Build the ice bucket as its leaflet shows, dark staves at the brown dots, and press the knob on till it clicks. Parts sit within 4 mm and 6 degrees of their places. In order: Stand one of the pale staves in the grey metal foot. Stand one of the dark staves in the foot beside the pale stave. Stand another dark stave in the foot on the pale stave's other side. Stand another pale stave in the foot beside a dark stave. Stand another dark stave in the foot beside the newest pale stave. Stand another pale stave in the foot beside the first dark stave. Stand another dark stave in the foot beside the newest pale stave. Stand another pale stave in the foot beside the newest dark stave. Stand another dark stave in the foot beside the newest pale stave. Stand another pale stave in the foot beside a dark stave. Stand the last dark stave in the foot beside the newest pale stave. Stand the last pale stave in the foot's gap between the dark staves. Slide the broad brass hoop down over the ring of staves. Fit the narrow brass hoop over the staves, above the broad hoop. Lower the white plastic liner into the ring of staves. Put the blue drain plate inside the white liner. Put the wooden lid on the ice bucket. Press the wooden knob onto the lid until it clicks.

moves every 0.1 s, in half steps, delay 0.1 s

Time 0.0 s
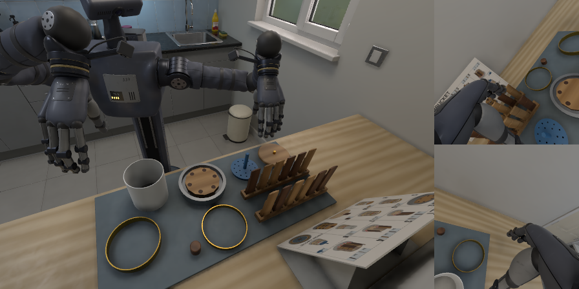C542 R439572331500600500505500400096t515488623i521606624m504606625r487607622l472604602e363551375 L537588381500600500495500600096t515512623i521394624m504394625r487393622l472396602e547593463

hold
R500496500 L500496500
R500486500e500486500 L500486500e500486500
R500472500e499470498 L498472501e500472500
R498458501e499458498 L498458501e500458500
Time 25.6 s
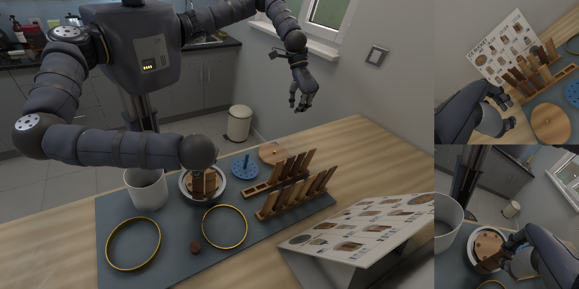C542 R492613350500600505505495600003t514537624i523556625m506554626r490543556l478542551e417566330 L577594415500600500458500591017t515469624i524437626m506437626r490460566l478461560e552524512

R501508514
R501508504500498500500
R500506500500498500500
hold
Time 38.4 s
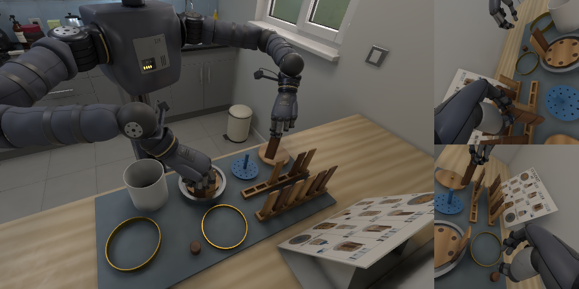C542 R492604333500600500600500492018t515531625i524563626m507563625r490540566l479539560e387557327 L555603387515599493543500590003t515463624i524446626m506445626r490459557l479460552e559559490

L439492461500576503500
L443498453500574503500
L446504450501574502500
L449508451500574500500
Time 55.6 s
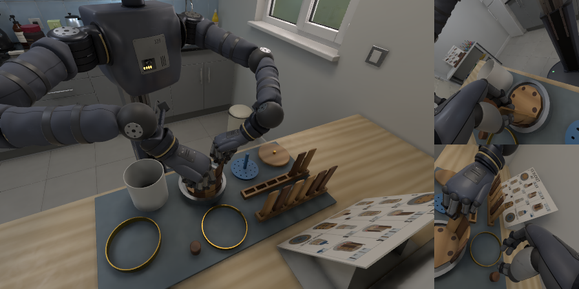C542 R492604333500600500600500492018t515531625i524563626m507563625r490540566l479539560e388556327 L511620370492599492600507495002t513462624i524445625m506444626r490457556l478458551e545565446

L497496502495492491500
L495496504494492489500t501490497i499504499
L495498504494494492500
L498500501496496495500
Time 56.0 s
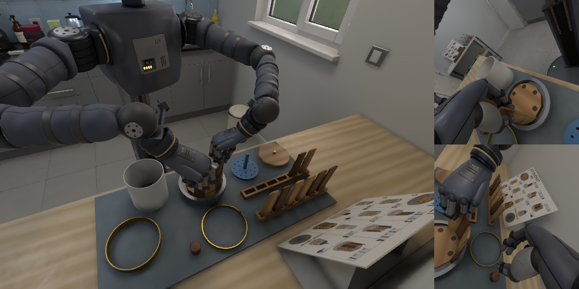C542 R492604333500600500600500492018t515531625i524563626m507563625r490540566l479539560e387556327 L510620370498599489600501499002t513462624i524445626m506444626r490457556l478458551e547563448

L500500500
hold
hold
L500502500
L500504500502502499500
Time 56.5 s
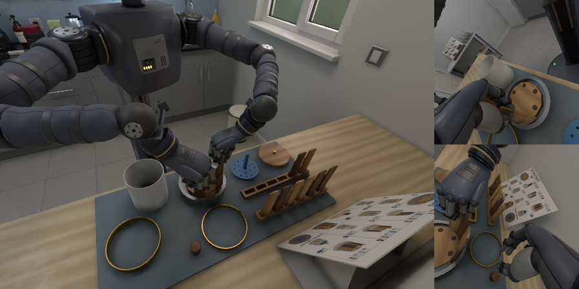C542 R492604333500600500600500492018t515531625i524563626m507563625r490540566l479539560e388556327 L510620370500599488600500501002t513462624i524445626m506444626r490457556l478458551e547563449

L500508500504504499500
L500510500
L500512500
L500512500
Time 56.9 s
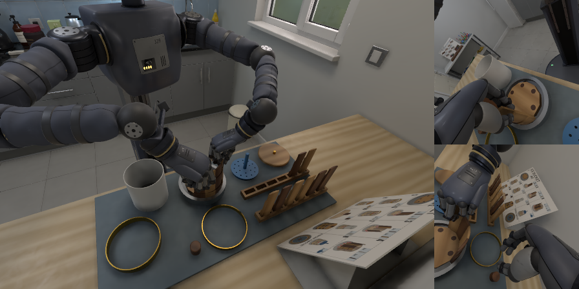C542 R492604333500600500600500492018t515531625i524563626m507563625r490540566l479539560e388556327 L510622370500599490600500499002t513462624i524445626m506444626r490457556l478458551e546564448

L500512503
L500510503
L500510500
L499510498
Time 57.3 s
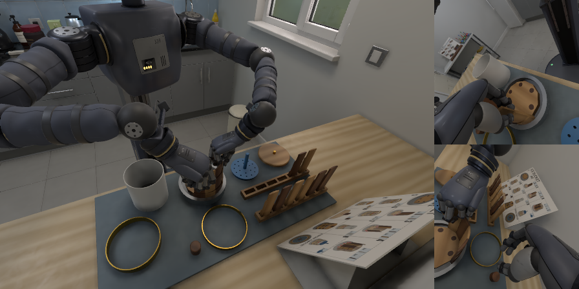C542 R492604333500600500600500492018t515531625i524563625m507563625r490540566l479539560e388556327 L510624370500599490600500499002t513462624i524445626m506444626r490457556l478458551e546565448

L500510500
L500506500
hold
Lt501490497m500504498
hold
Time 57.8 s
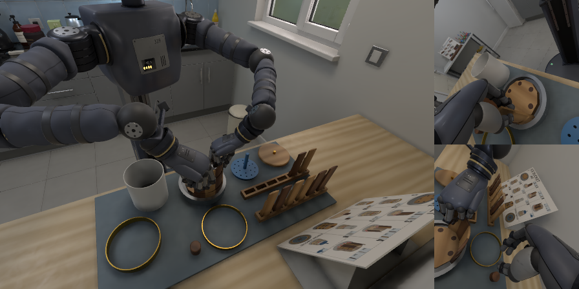C542 R492604333500600500600500492018t515531625i524563626m507563625r490540566l479539560e388556327 L510626370500599490600500499002t513462624i524445626m506444626r490457556l478458551e546566447

Lt500493498i500503499m500503499
Lt500498500i500501500m500501500
Lt500501500i500499500m500499500
Lt500502500i499497500m500498500
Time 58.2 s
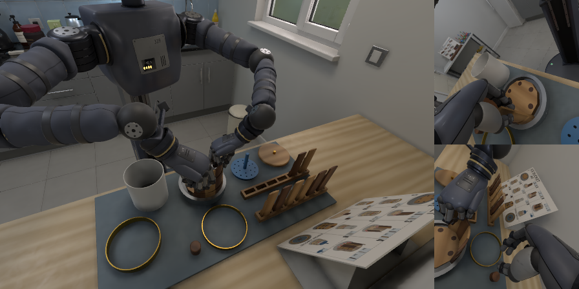C542 R492604333500600500600500492018t515531625i524563626m507563625r490540566l479539560e388556327 L510626370500599490600500499003t512462624i524445626m506444626r490457556l478458551e546566447

Lt500504500i500496500m500497500
Lt501505500i500495500m500495500
Lt502507500i500494500m500494499r500502503l500501501
Lt502504500m500496499r500502506l500502505
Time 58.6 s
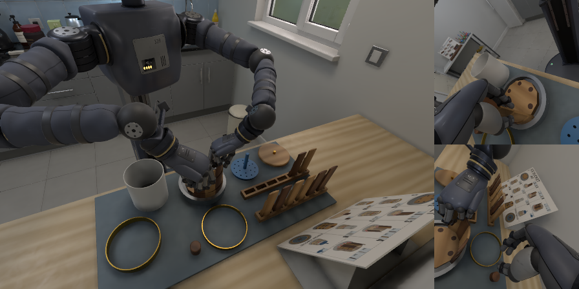C542 R492604333500600500600500492018t515531625i524563626m507563625r490540566l479539560e388556327 L510626370500599490600500499010t512466624i524441626m506440626r490457556l478458551e546566448

Lr500501505l500501504
Lt501500500r500500503l501501506
L500494500r500500502
L500472500r500500502l501501504e504478499
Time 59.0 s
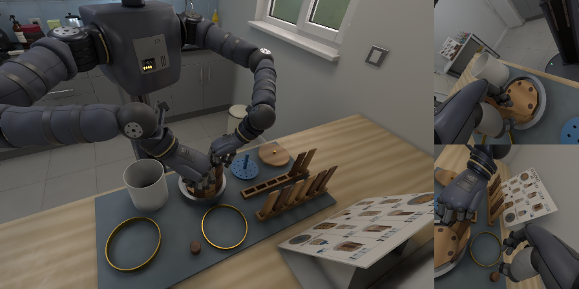C542 R492604333500600500600500492018t515531625i524563626m507563625r490540566l479539560e388556327 L510626370500599490600500499019t514470624i524437626m506436625r490459561l478460555e546566448

L500452500r500500502l500500502
L501444502499498498500r500500502
L504450502500494500500r500500502l500500501
L518462504501482502500
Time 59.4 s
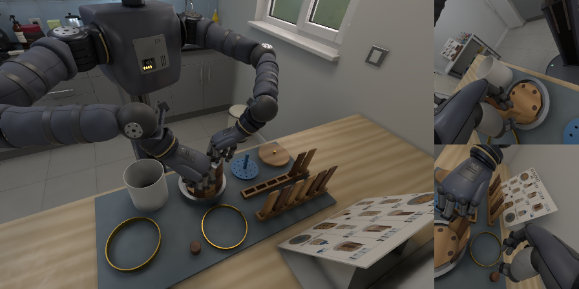C542 R492604333500600500600500492018t515531625i524563626m507563625r490540566l479539560e388556327 L510618370501599489600499500018t515470624i524437626m506436625r490459564l479461559e547561448

L535476506503468500500
L556486510503452500500e526484550
L571488513503440500500e529482561
L581490513501434502500e529480566
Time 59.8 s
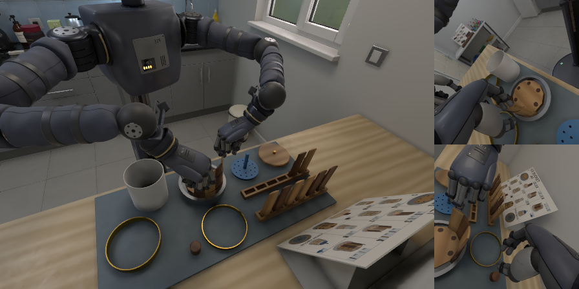C542 R492604333500600500600500492018t515531625i524563625m507563625r490540566l479539560e387556327 L517611371503600491597499522018t515470624i524437626m506436625r490459565l479461560e551558455

L584492513502432503500
L584494513502430503500
L584496513502430503500
L582500515502432503500
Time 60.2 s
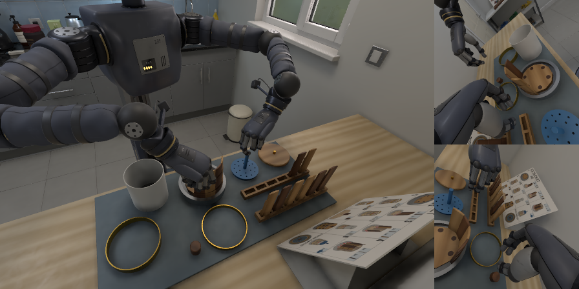C542 R492604333500600500600500492018t515531625i524563626m507563625r490540566l479539560e388556327 L535610374504600495574500567018t515470624i524437626m506436625r490459565l479461560e556554469

L582504515501432502500e509474541
L584504513501430502500
L584504513500430503500
L584506513500430503500
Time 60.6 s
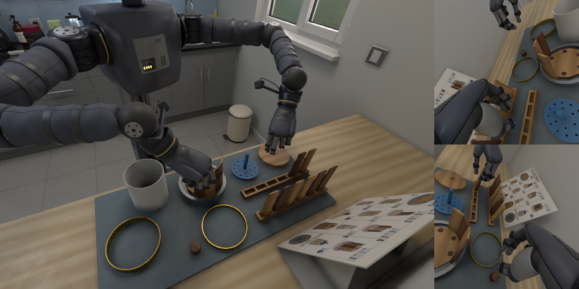C542 R492604333500600500600500492018t515531625i524563625m507563625r490540566l479539560e387556327 L554610377504600499531500595018t515470624i524437626m506436625r490459565l479461560e558549478

L583506512500432503500
L578506513500434503500e499478506
L573508512500442503500
L566510510498456501500
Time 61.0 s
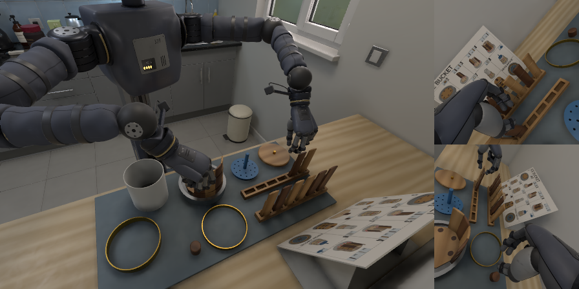C542 R492604333500600500600500492018t515531625i524563626m507563625r490540566l479539560e388556327 L571612380501600500480500598018t515470624i524437626m506436625r490459565l479461560e559546482

L555512508500470500500
L533512507500486500500
L515510503500496500500
hold
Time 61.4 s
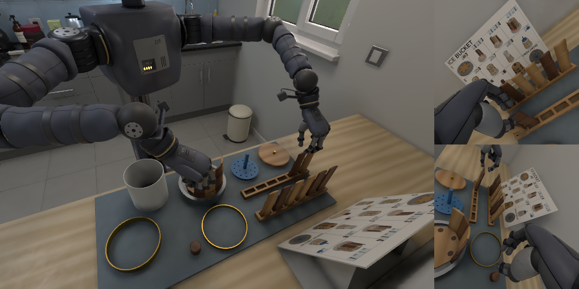C542 R492604333500600500600500492018t515531625i524563625m507563625r490540566l479539560e388557327 L583614382500600500458500591018t515470624i524437626m506436625r490459565l479461560e558546481

hold
hold
hold
L500518500500502500500
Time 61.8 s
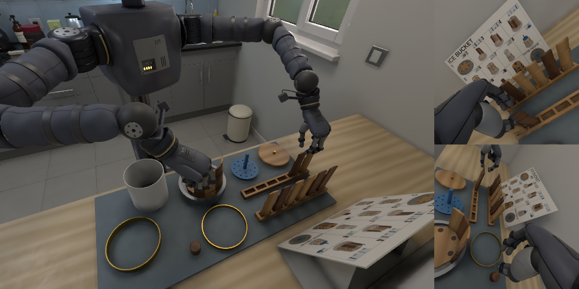C542 R492604333500600500600500492018t515531625i524563626m507563625r490540566l479539560e388557327 L583615382500600500457500590018t515470624i524437626m506436625r490459565l479461560e559547481

L500536500500504500500
L498542501
L500534500500502500500t500496500i500506500m500504500
L500520500t500495500i500507500m500505500
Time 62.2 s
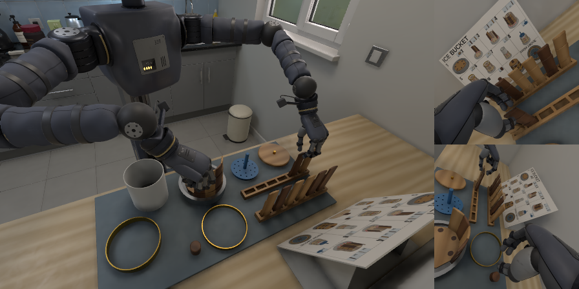C542 R492604333500600500600500492018t515531625i524563625m507563625r490540566l479539560e388557327 L583620382500600500459500591018t515470624i524437626m506436625r490459565l479461560e559550480

L500506500t500495500i500507499m500505500
Lt500495500i500507499m500505500
Lt500496500i500506500m500505500
Lt500495500i500505500m500505500
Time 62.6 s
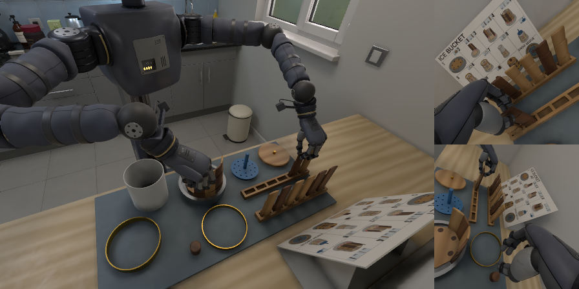C542 R492604333500600500600500492018t515531625i524563626m507563625r490540566l479539560e388557327 L583623382500600500460500591006t515465624i524444625m506442626r490459565l479461560e558551480

Lt500498499i499502499m500501499
Lt501493498i499503498m500502498l500500499
Lt501489496i499504498m500504498r500500497l501500497
Lm500504498
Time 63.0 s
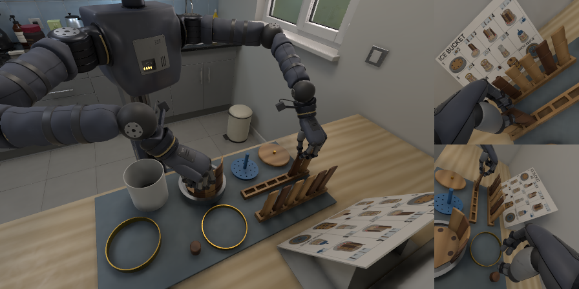C542 R492604333500600500600500492018t515531625i524563626m507563625r490540566l479539560e388557327 L583623382500600500460500591004t515464625i524446626m506444625r490459565l479461560e558551480

L498496501i499505498r500500497
L498478501t501491497i498506498m499505498r500500497l501500497e501484504
Re500496500 L497458500500502500500e501474504
L489452499500512500500
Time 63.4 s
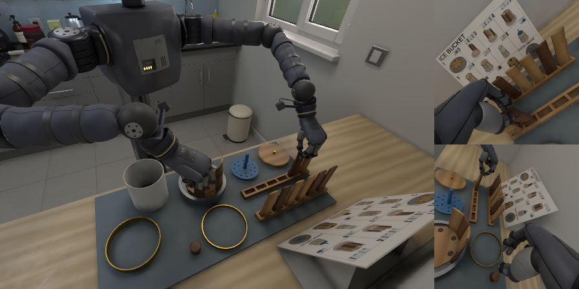C542 R492604333500600500600500492018t515531625i524563625m507563625r490540566l479539560e388556327 L583622382500600500460500591003t515463624i524446626m506444625r490459562l479461556e559550480

L473458498500526500500m500504498r500500497l500500498
L446464496499542498500
L418476495500558500500
L399484494498568501500r500499498l500499498
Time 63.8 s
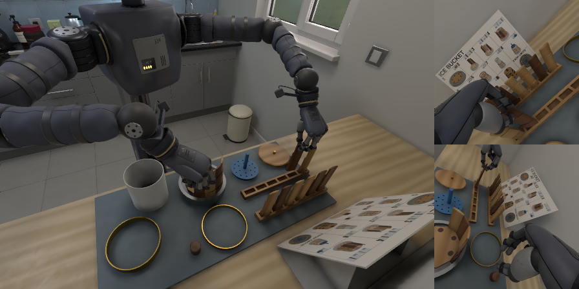C542 R492604333500600500600500492018t515531625i524563626m507563625r490540566l479539560e388556327 L577612382501600499477501597003t515463624i524446626m506445625r490460559l479461554e559547483

L390488492498574501500
L385494493498574501500e500514480
L385496493498574501500r499499499l500499499
L386498497501576502500
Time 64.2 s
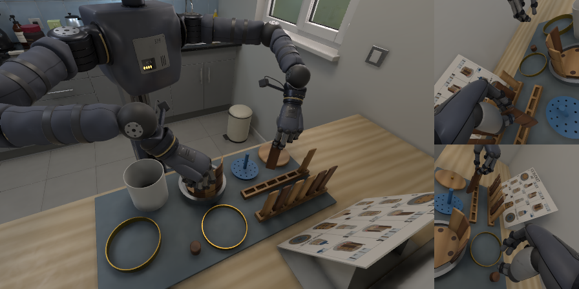C542 R492604333500600500600500492018t515531625i524563626m507563625r490540566l479539560e388556327 L554610380500600498529502596003t515463624i524446626m506445625r491459557l479460552e559550482

L385500498501576502500
L390502499500572503500
L398504498500566503500e487514447
L412508497500550503500e486510450
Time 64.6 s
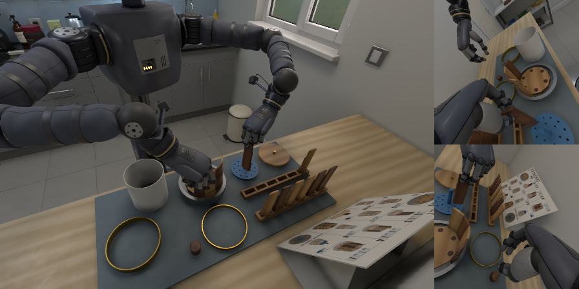C542 R492604333500600500600500492018t515531625i524563626m507563625r490540566l479539560e388556327 L530609380499600498575502566003t515463624i524446626m506445625r490458556l478459551e557555472

L429510497501534502500e488510461
L456510499501518502500e493506478
L480506500e497500490
L496504501e499504498
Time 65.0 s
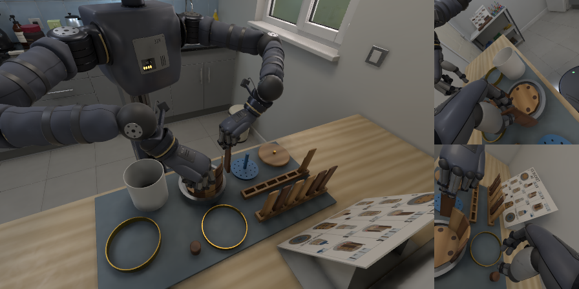C542 R491604333500600500600500492018t515531625i524563626m507563625r490540566l479539560e388556327 L515611379497600499591503542003t515463624i524446626m506445625r490458556l478459551e555556464

hold
hold
hold
L487504493500494500500
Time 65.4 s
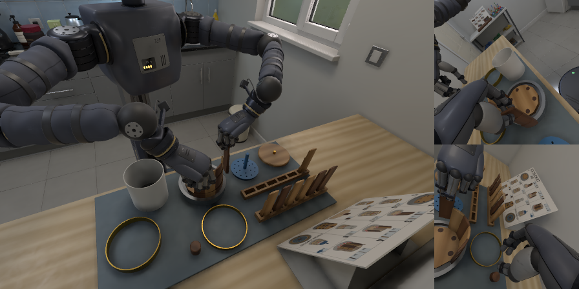C542 R492604333500600500600500492018t515531625i524563626m507563625r490540566l479539560e388556327 L514612379497600499591503542003t515463624i524446626m506445625r490458556l478459551e554557464

L476508488500488500500
L473508488500490500500
L478506492500492500500
L486508495500494500500
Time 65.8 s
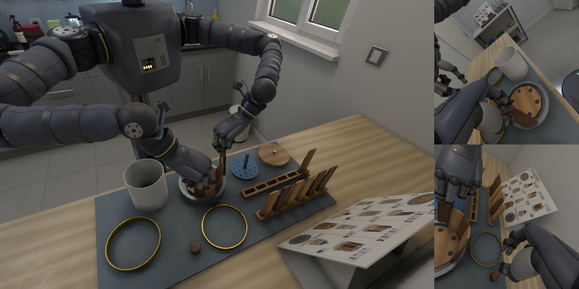C542 R492604333500600500600500492018t515531625i524563626m507563625r490540566l479539560e388556327 L510613377497600499588503548003t515463624i524446626m506445625r490458556l478459551e554557462

L495508496
L500506500
hold
hold
